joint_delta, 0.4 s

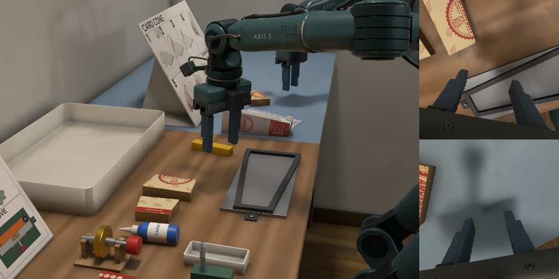R joints 93 56 -105 100 -92 79 -117, 461 -293 822, -1 -3 -100, -33 -95 3, 41. L joints 113 60 -121 92 100 -77 -3, 487 366 889, 3 0 -100, -52 -85 -1, 58. Torso joints 319. Base. Camera 196 1376 1317, 27 -89 -37, -95 -30 1

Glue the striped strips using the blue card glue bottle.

R501499500498502502498500 L475522491310518499453500 B500500500
